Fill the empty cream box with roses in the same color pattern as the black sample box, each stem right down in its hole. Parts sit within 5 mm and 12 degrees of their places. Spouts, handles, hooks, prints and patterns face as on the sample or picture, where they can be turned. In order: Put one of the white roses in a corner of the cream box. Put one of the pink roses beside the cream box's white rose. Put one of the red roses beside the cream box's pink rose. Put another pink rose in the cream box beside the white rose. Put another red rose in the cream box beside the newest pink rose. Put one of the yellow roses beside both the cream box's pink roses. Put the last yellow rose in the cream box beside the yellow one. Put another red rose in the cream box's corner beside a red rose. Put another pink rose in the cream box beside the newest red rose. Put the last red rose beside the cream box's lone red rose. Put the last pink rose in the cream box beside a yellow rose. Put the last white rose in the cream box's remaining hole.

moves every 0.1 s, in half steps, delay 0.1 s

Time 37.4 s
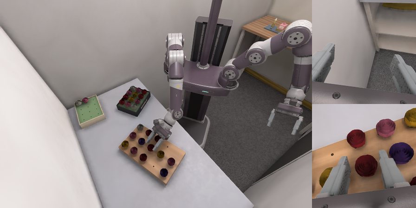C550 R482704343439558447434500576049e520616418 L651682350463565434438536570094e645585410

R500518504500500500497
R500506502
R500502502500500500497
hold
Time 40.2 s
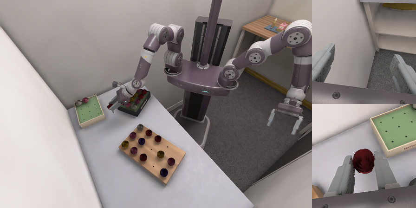C550 R421680399422559480476501597034e498596447 L651682350463565434438536570094e645585410

R418502578502522502500
R418506578502522502500
R418506576500520500500
R418510576500520500500
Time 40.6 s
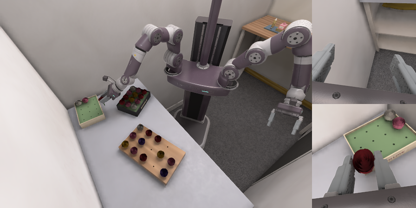C550 R404681415419559493492500600034e490598449 L651682350463565434438536570094e645585410

R418512576500518502500
R420518576500516502500
R422522572500516500500
R430530566500512500500
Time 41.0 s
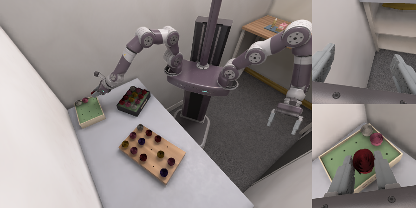C550 R387683431419559503504500600034e479603452 L651682350463565434438536570094e645585410

R442536556500510502500
R458542542
R474544528500504502500
R488538516
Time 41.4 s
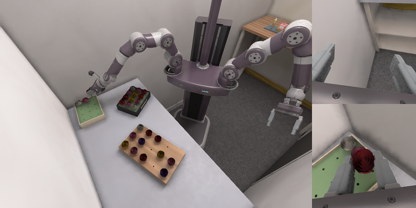C550 R374691443420559509511500599034e469611455 L651682350463565434438536570094e645585410

R496528508
R500516502
R500504500500500500500
hold
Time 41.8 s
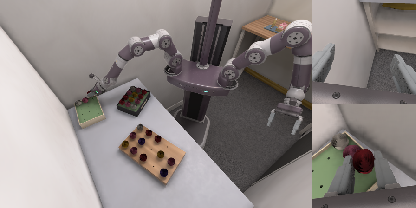C550 R372698445419558510512500599034e467617455 L651682350463565434438536570094e645585410

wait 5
R502498500
hold
hold
R500498502
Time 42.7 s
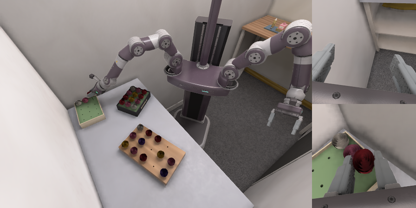C550 R372698444420559510512500599034e467617455 L651682350463565434438536570094e645585410

R500500502
R500506502
R500510502
R500510502
R502510502
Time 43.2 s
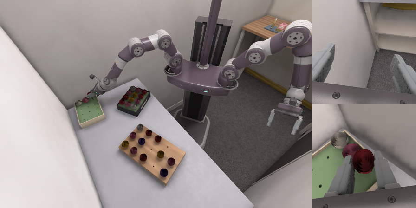C550 R372699444420559510512500599034e467618455 L651682350463565434438536570094e645585410

R502510502
R500510500
R500510500
R500510500
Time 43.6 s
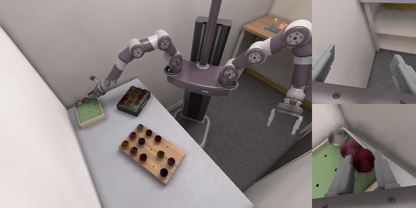C550 R372702445420559510512500599034e466620455 L651682350463565434438536570094e645585410

R502510502
R502510502
R500510502
R500510500
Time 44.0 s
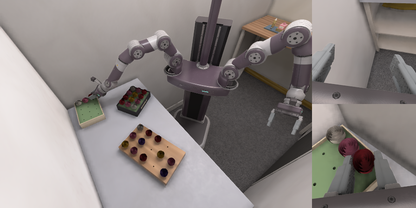C550 R372704445420559510512500599034e466621455 L651682350463565434438536570094e645585410

R500510500
R500510502
R502510502
R502510502
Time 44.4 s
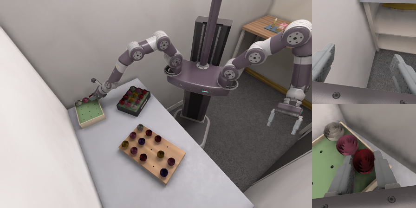C550 R372707445420559510512500599034e465624455 L651682350463565434438536570094e645585410

R500510500
R500506502
R502498502
hold
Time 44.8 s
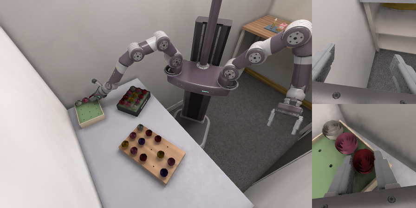C550 R372708444419558510512500599034e465625454 L651682350463565434438536570094e645585410

hold
hold
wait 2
R500498500500500500509
hold
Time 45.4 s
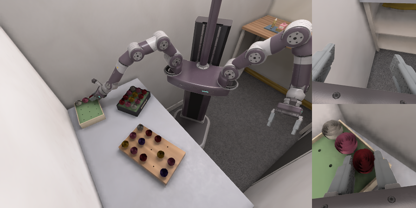C550 R372708445420559510512500599034e465625455 L651682350463565434438536570094e645585410

hold
hold
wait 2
R502478500
R506458496
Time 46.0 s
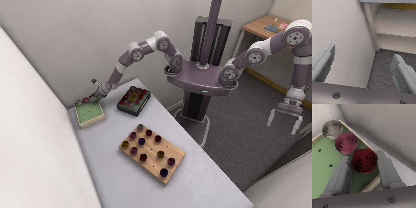C550 R372708444420559510512500599043e465625454 L651682350463565434438536570094e645585410

R524450476500496500500
R542452452502492500509
R558462432502490500500
R566472420500488500500
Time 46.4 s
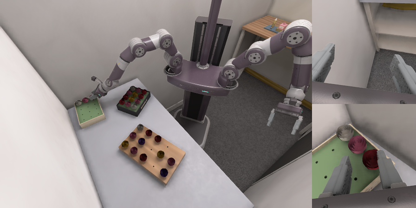C550 R377699439419558508509500600053e470616453 L651682350463565434438536570094e645585410

R570484416500484500500
R570490416500480500500
R570492416498478500500
R572494416498478498500
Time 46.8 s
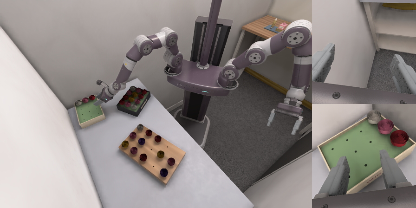C550 R392694421418558499498499600052e479611447 L651682350463565434438536570094e645585410

R574496414500478498500
R572496412500476500500
R572498414500474500500
R572498414500474500500
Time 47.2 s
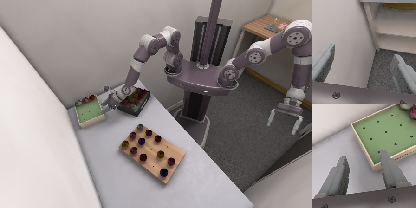C550 R407693403420558486482499598052e488608442 L651682350463565434438536570094e645585410

R574500412500474498500
R574500412498474498500
R574500412498474500500
R572502412500476500500
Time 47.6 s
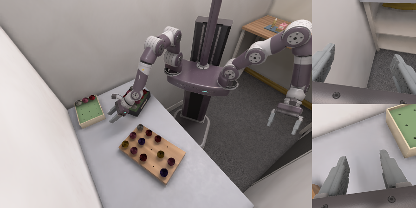C550 R422693384424558471464499593052e494608437 L651682350463565434438536570094e645585410

R572502414500476498500
R572502414498476498500
R574504414498478500500
R572506414500480500500
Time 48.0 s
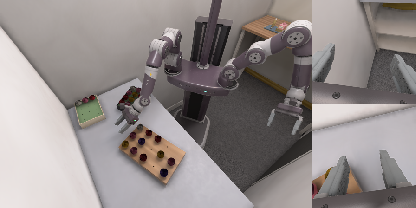C550 R438693365430558459449499586052e500609431 L651682350463565434438536570094e645585410

R566508420500482500500
R562510428498484500500
R552512442498488498500
R540514454498492498500
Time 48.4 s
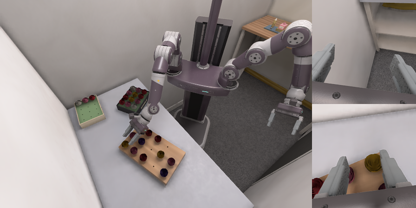C550 R452695347435558450438499579052e505613423 L651682349463565434438536570094e645585410

R526518470
R514518484500496500500
R506508494
R502502500
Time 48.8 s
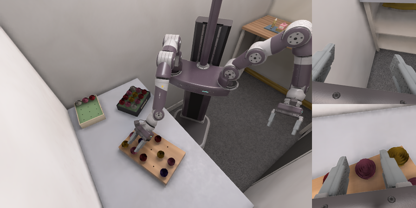C550 R458699340438558448436499576052e507617418 L651682349463565434438536570094e645585410

hold
hold
R498510502
R498524502500500500497
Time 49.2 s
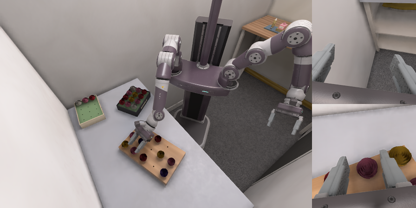C550 R458699339438558447435499576052e507617418 L652682350463565434438536570094e645585410

R498532504
R498532504500500500497
R498526504
R500516502498500500497
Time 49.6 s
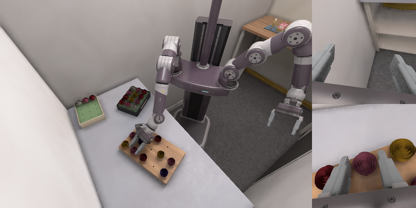C550 R458706340438558448435499576046e507622416 L651682349463565434438536570094e645585410

R500508502
R500500502500500500497
hold
R498498502500500500497
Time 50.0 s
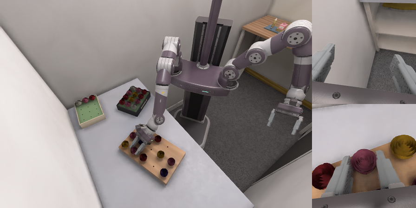C550 R458708340438558447435499576040e507624416 L651682350463565434438536570094e645585410

hold
hold
R500500504500500498497
hold
R500490502500500500500
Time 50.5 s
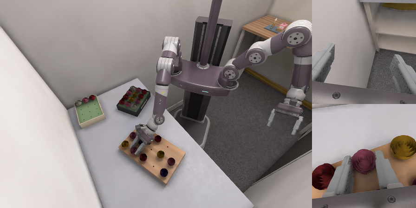C550 R458708340438558447435500576038e507624416 L651682350463565434438536570094e645585410

R500472502
R496446502498500500497
R494426506
R480418518500504500500
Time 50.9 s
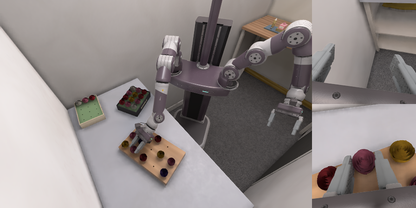C550 R458703340438558447435500576036e507620417 L651682349463565434438536570094e645585410

R456420536500508500500
R434434552500512500500
R420452562500514500497
R414468568500518500500
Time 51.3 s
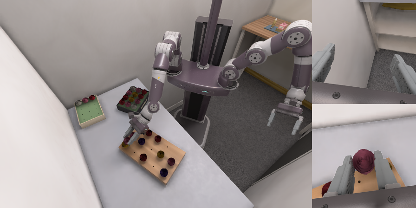C550 R450686346436558450439500579035e505607425 L652682350463565434438536570094e645585410

R410478572500522500500
R410486574500524500500
R410488574500526500500
R410490574502526500500
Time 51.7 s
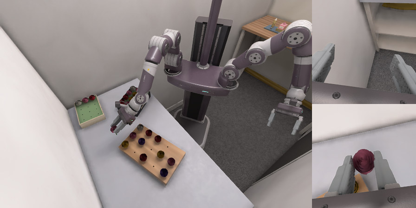C550 R431681361429558460451501587034e498603431 L651682350463565434438536570094e645585410

R408494574502528502500
R408496574500528502500
R410498574500530500500
R410498574500530500500
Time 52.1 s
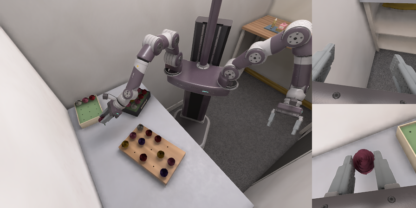C550 R412680376423558475469500595034e490603434 L651682350463565434438536570094e645585410

R410500572500528502500
R410502574500528502500
R410504574500528500500
R410506572500526500500
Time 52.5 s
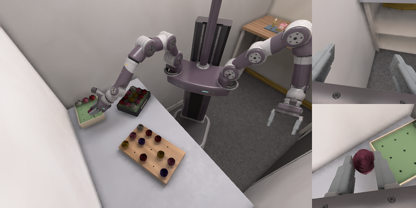C550 R393680392419558491489500599034e481606435 L651682350463565434438536570094e645585410

R412508572500524502500
R414512572500524502500
R414518570500520502500
R418526566500518502500
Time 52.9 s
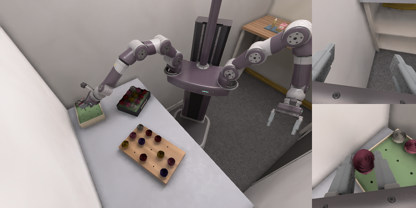C550 R374682407419558506508500600034e469613437 L651682350463565434438536570094e645585410

R428534560500514502500
R444540546500510502500
R462544532500506502500
R480542520
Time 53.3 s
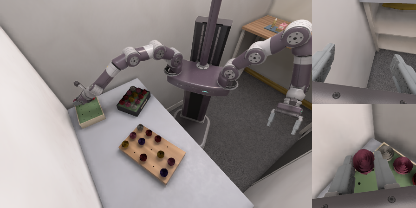C550 R358690419420558515519500598034e459624440 L651682350463565434438536570094e645585410

R492534508
R498522502500500500500
hold
R502500502
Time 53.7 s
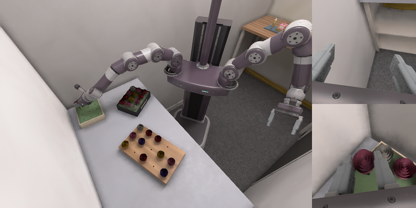C550 R355697422420558516520500598034e456631440 L651682350463565434438536570094e645585410

R502498502
hold
R500500500
R500506500
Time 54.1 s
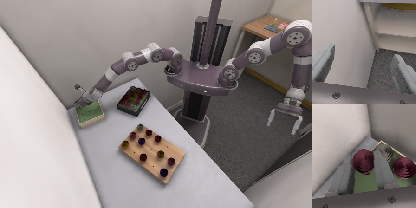C550 R355698422420558516520500598034e456631440 L651682350463565434438536570094e645585410

R502508502
R502510502
R502510502
R502510502
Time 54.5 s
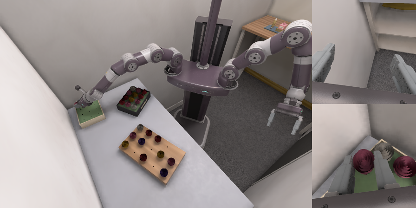C550 R355699422420558516520500598034e456633440 L651682350463565434438536570094e645585410

R500510502
R500510500
R500508500
R502508502
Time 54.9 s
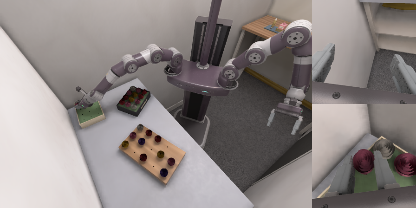C550 R355702422420558516520500598034e455635440 L651682350463565434438536570094e645585410

R502510502
R502510502
R502510502
R500510502
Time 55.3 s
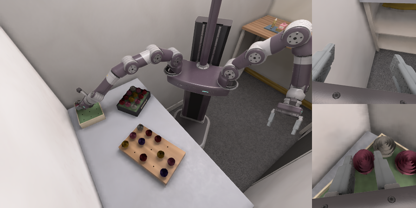C550 R355705422420558516520500598034e455637440 L651682350463565434438536570094e645585410

R500508502
R500508502
R502510502
R502510502
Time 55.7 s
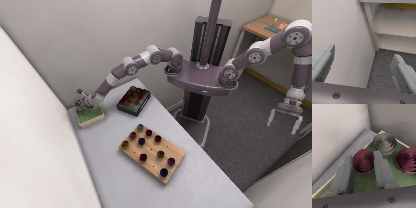C550 R355707422420558516520500598034e455639440 L651682350463565434438536570094e645585410

R502506500
R500498502
hold
hold
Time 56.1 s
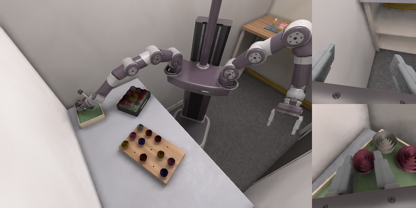C550 R355708422420557516520500598034e455640439 L651682350463565434438536570094e645585410

hold
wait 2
R502496500500500500510
hold
hold
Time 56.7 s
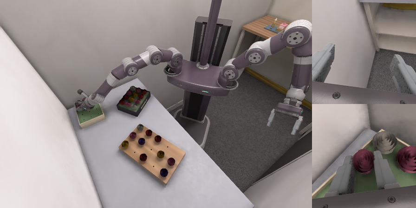C550 R355708422420558516520500598041e455639440 L651682350463565434438536570094e645585410

hold
hold
hold
R502478502
R508458500
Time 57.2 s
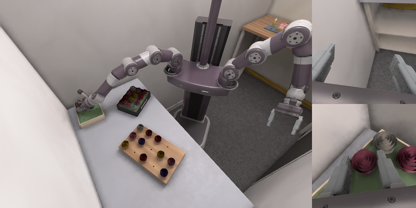C550 R355707422420558516520500598044e455639439 L651682350463565434438536570094e645585410

R534450488500498500500
R562452474500494500508
R584462464500490500500
R596474460500488498500
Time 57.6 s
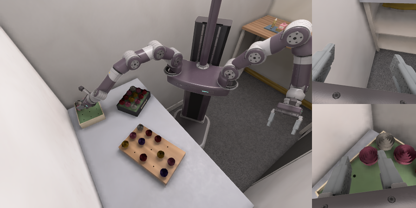C550 R364697418419557513516500599052e460628439 L651682350463565434438536570094e645585410

R600484460500486498500
R602488458500484498500
R602492458500482498500
R602494458500480496500
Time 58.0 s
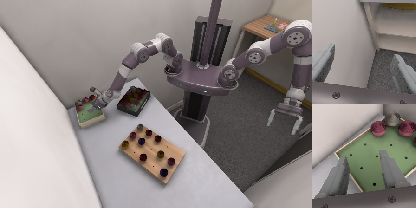C550 R386694408418558504505500600052e473616438 L651682350463565434438536570094e645585410

R602496458500480496500
R602496458500478498500
R602498458500478498500
R602500456500478496500
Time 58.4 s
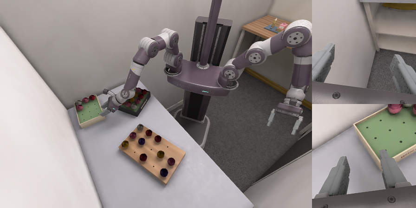C550 R408693399419559491489500599052e486609438 L651682350463565434438536570094e645585410

R604500456500478496500
R604500456500476498500
R602500456500476498500
R602502456500478498500
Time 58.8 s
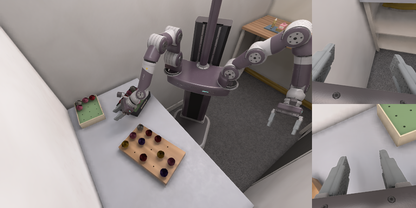C550 R430693389423559478472500596052e498605438 L651682350463565434438536570094e645585410

R602502456500478498500
R602504456502480496500
R602504456500482496500
R600506456500482498500
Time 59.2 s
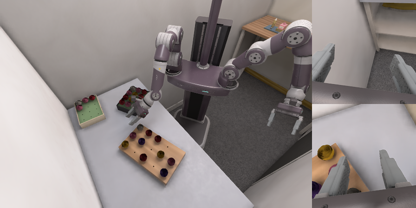C550 R452693379428561467458499591052e507603437 L651682350463565434438536570094e645585410

R594508460500484498500
R586510464500486498500
R572514468500490498500
R556516476500492500500
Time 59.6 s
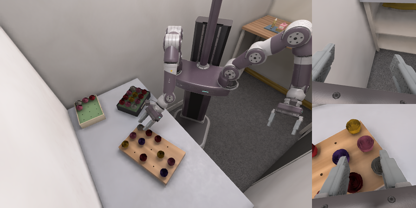C550 R472695370432561460449499586052e516603434 L652682350463565434438536570094e645585410

R536518484
R520518492
R508510498500498498500
hold
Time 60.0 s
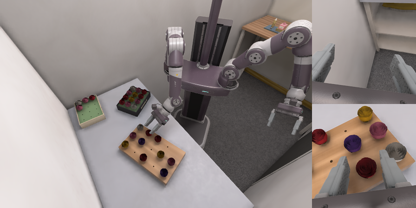C550 R479699367433561458447499585052e520606430 L652682350463565434438536570094e645585410

hold
hold
hold
R498512502
R498526502500500500497
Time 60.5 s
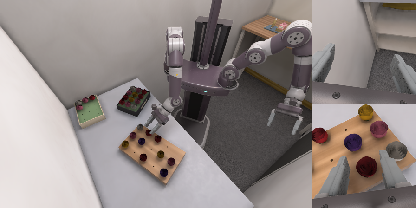C550 R479699367433561458446499584052e520606430 L652682350463565434438536570094e645585410

R498532500
R500532502500500500497
R500526502
R498518502498500500497
